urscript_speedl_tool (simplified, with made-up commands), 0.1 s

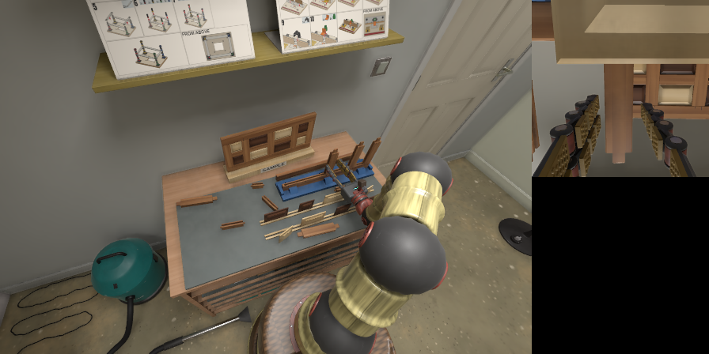R 316 790 670, -35 2 94, -94 4 -35, 50. Camera 945, 0 79 61, 100 0 0

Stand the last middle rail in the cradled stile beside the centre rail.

speedl(in_tool([0.000, 0.036, -0.108, -0.68, 0.24, -0.73]), a=5)
rq_move(158)
